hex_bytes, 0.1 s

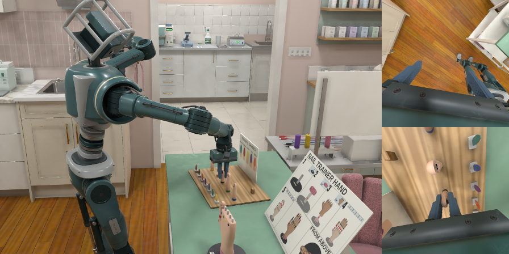R 148 750 1483, 0 100 1, -96 0 -28, 16. L -398 425 2098, 0 100 0, 49 0 -87, 110. Base. Camera 801, 0 33 94, 100 -1 0

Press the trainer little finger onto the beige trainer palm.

83883772A800800800FEB800800800800800800000800800800
